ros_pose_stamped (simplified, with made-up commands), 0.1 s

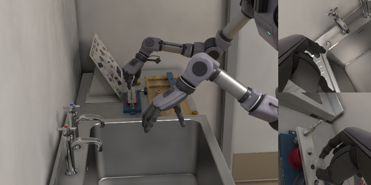R 612 -371 99, 19 -9 -98, 69 72 7, 10, tips 14 30 124, 22 64 125, 5 45 63, -12 42 56, -28 40 51. L 520 425 293, 0 0 -100, -100 0 0, 96, tips 15 12 123, 26 -105 124, 5 -106 125, -16 -106 122, -40 -102 103. Base. Camera 634 1608 923, -3 -92 -40, -100 4 -3
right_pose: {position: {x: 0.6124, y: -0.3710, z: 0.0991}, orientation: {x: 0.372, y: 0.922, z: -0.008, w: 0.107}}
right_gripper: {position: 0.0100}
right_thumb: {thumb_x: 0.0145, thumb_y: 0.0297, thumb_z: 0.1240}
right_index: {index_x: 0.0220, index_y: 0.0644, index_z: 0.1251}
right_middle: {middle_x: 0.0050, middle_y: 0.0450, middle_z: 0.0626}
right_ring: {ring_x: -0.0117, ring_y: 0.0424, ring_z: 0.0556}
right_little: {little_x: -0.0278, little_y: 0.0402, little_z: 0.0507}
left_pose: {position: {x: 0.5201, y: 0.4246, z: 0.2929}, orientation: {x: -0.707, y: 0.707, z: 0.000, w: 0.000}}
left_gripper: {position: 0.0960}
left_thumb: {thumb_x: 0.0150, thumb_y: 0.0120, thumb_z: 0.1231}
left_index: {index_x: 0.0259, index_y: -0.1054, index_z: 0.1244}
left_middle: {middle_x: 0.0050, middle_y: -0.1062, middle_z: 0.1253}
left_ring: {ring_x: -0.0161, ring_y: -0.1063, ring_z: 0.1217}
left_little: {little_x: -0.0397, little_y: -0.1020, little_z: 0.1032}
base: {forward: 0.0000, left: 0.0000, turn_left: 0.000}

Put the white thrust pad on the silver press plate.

right_pose: {position: {x: 0.6111, y: -0.3710, z: 0.0961}, orientation: {x: 0.372, y: 0.922, z: -0.009, w: 0.109}}
right_gripper: {position: 0.0000}
right_thumb: {thumb_x: 0.0160, thumb_y: 0.0381, thumb_z: 0.1217}
right_index: {index_x: 0.0211, index_y: 0.0560, index_z: 0.1227}
right_middle: {middle_x: 0.0050, middle_y: 0.0447, middle_z: 0.0631}
right_ring: {ring_x: -0.0116, ring_y: 0.0421, ring_z: 0.0555}
right_little: {little_x: -0.0275, little_y: 0.0402, little_z: 0.0506}
left_pose: {position: {x: 0.5198, y: 0.4245, z: 0.2928}, orientation: {x: -0.707, y: 0.707, z: 0.000, w: 0.000}}
base: {forward: -0.0002, left: 0.0000, turn_left: 0.000}
